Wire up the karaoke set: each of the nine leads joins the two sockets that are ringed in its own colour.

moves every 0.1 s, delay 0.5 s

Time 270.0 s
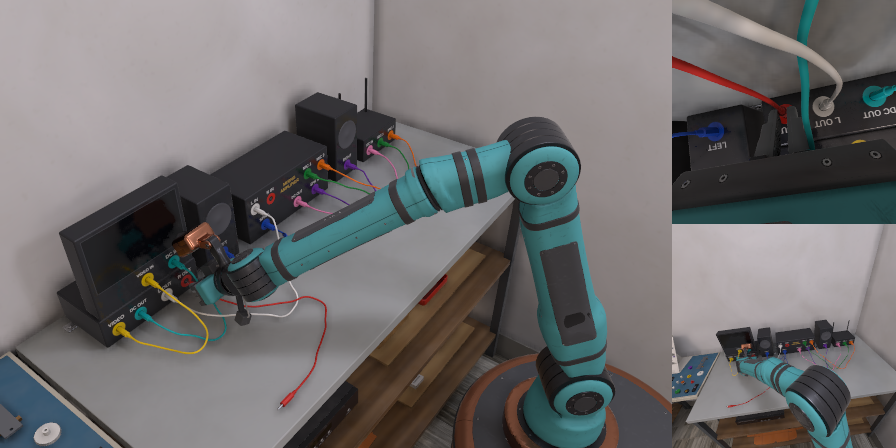C536 R418726506434556550439500420009

R493500506
R493500506
R494500505
hold
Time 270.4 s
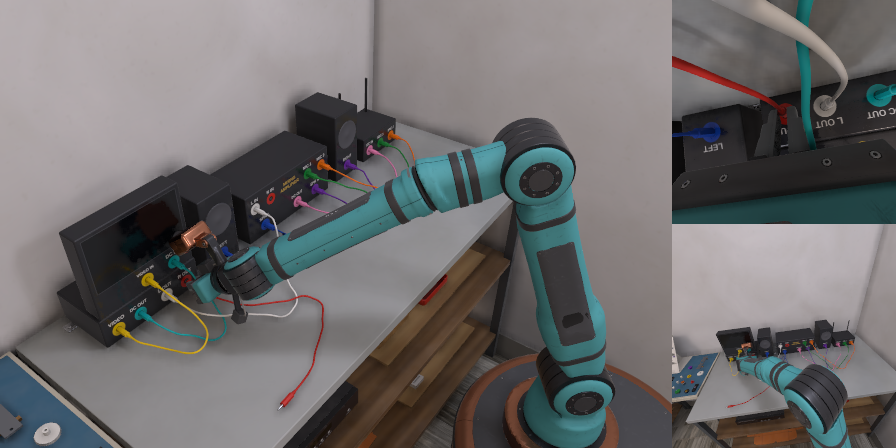C536 R416726507435556550439500421010

hold
R498500502
R500499501
R501499500
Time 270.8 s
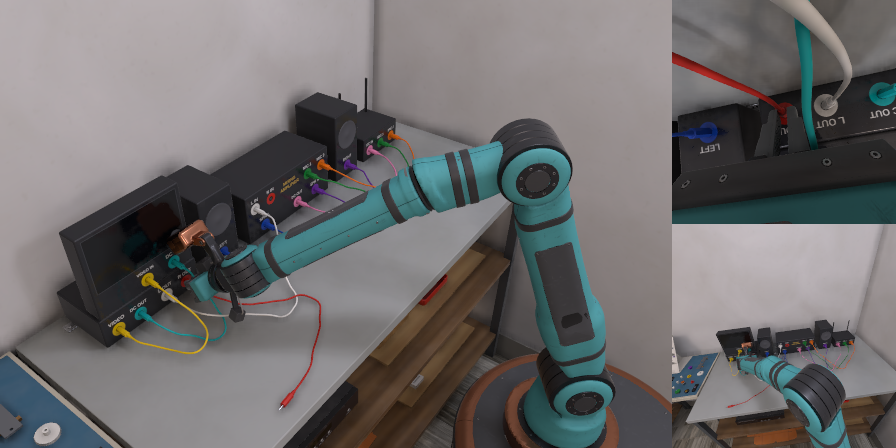C536 R415726508435557550439500421010

R502498499
hold
hold
R502498500500500501519
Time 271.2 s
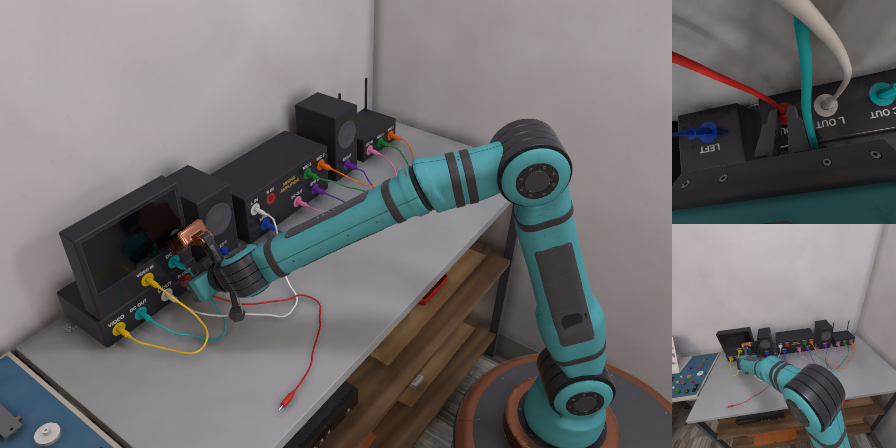C536 R415726508435557550439501421010

hold
hold
R501498500
R502497499
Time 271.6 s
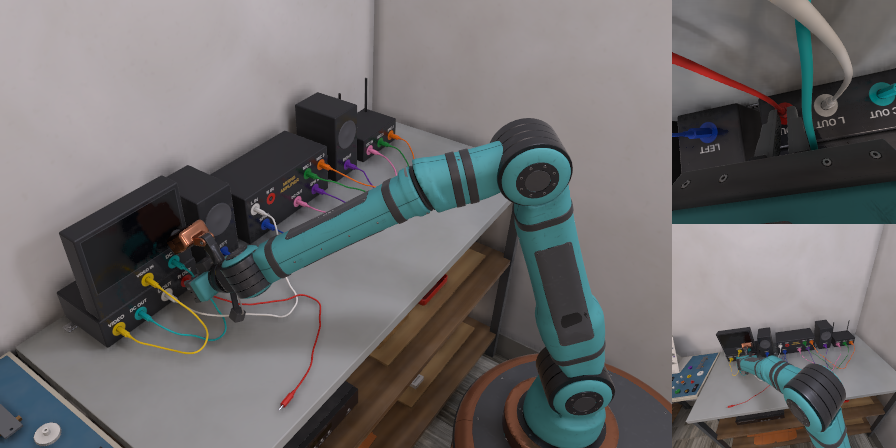C536 R415726508435557550439500421010

R510492493
R521483485
R532469476501498500500
R539458471501496501500
R540447469502493500500
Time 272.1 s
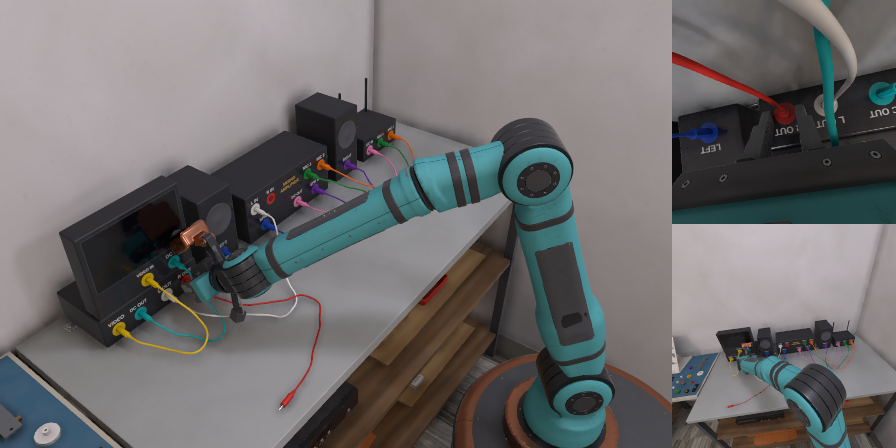C536 R415726508434556550439500421029

R538439470503492498500
R534434473504489495500
R530431475504487492500
R527429477504485491500
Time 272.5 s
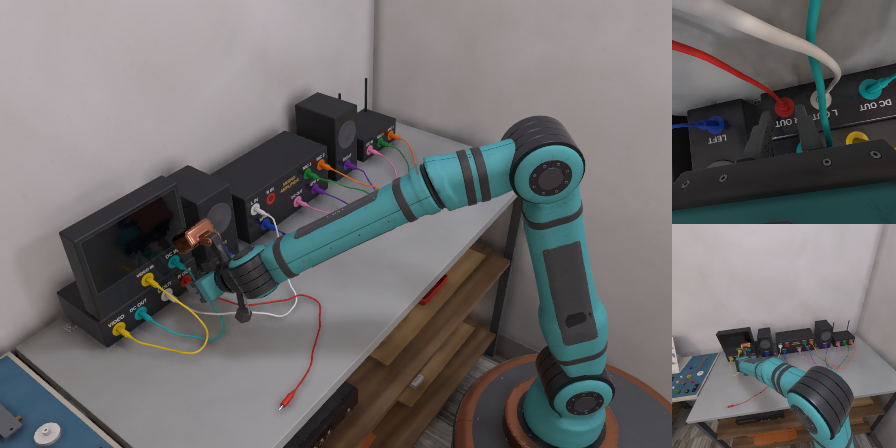C536 R420722504434556550440500420029

R525428477504483490500
R525427477504481491500
R525427477504479492500
R527427475504476494500
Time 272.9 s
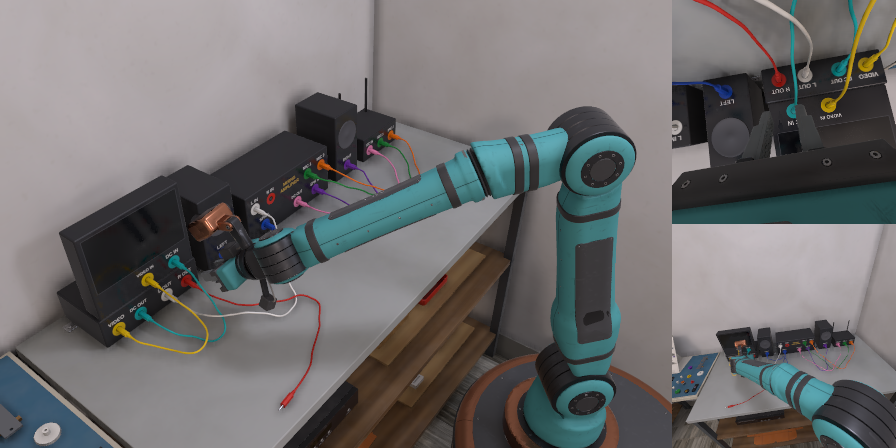C536 R432704494431555546447504415029

R529434471504473494500
R534457462504470492500
R537486454504467489500
R535520451504465486500
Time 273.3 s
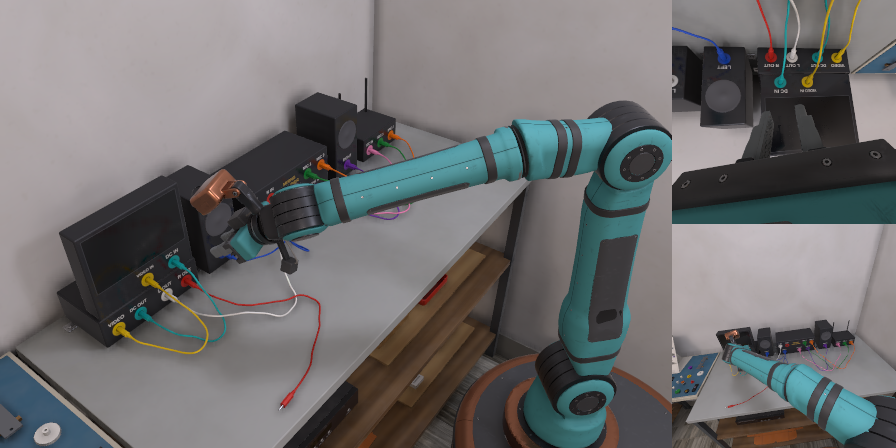C536 R441681486430561536464513408029

R531545454504464484500
R526561457502463484500
R525567459500463485500
R525569460498462487500
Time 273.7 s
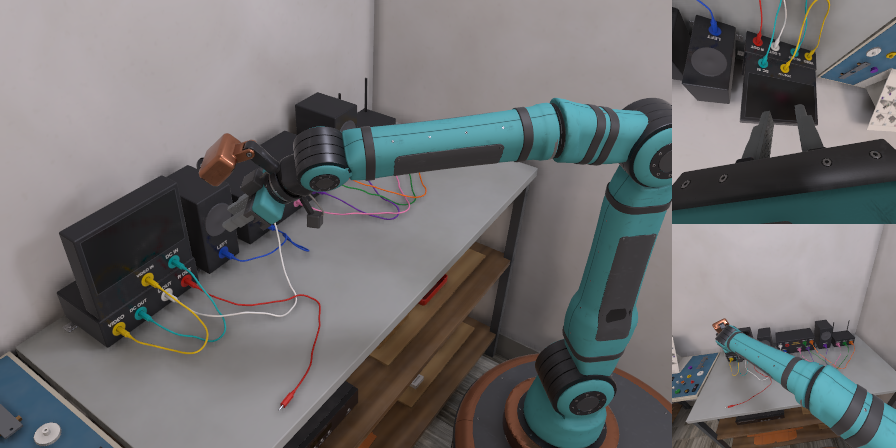C536 R450660477427566519492519402029

R526570460496463488500
R525570461495466490500
R524570462494471490500
R522567467495478491500
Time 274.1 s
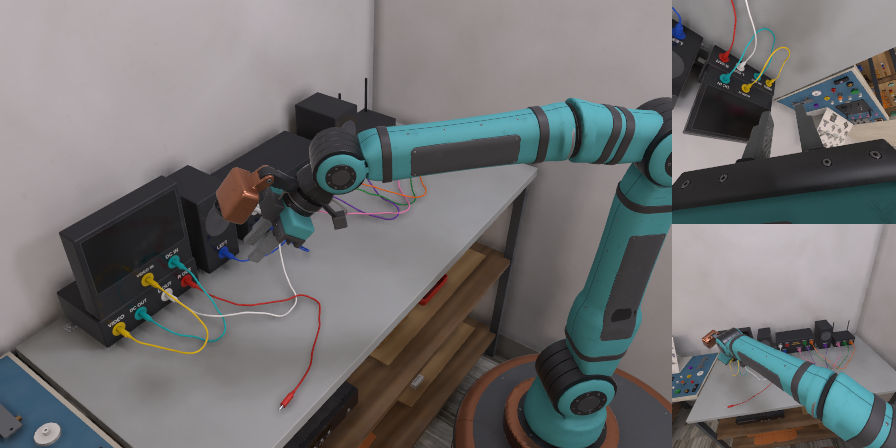C536 R460670461436577495534522408029

R519562472496484491500
R515553480498490492500
R510542488
R506526494
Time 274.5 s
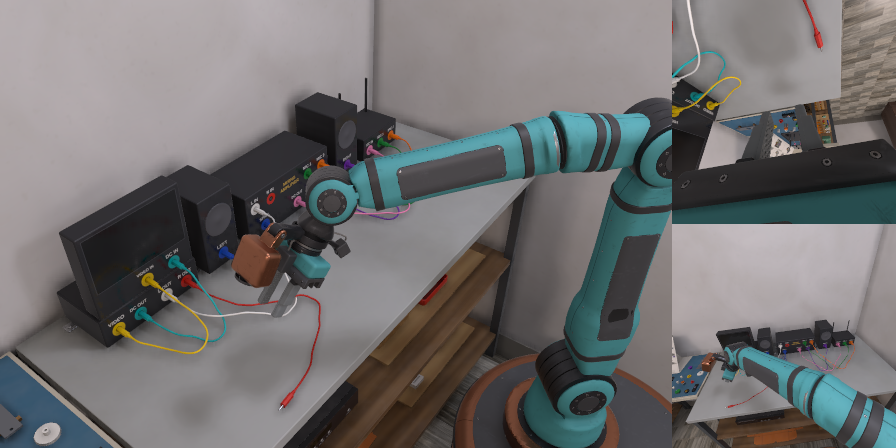C536 R467693448454584470570513430029

R504513498500499498500
R502504499
hold
R501499500
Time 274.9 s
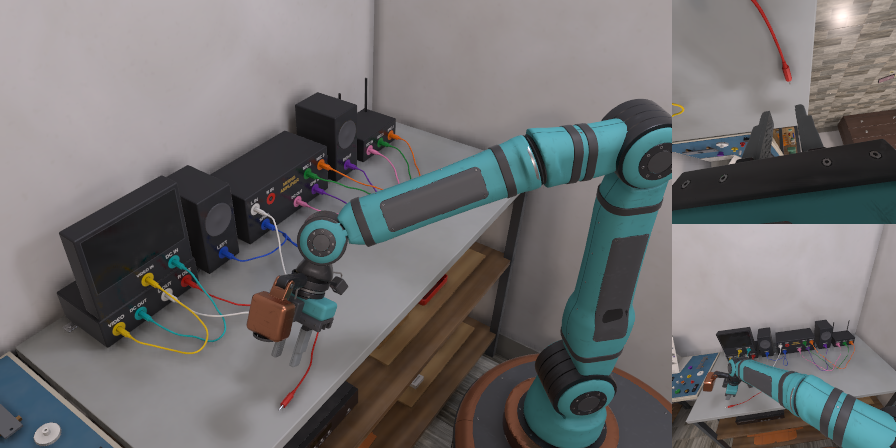C536 R473713438470586458584503446029

hold
R500503499
R497513496
R496522494
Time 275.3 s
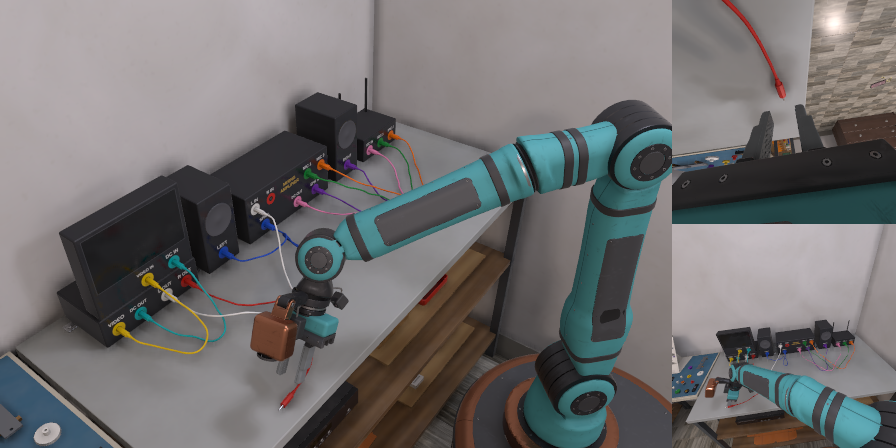C536 R474720436474586457585500448029

R496527494501499500500
R498526496
R499522498
R500515500
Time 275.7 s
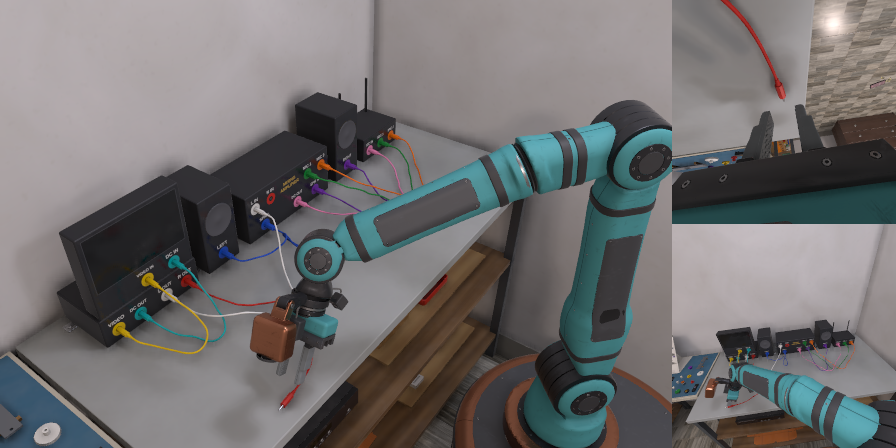C536 R474721436474586457585500448029

R501508500
hold
hold
hold
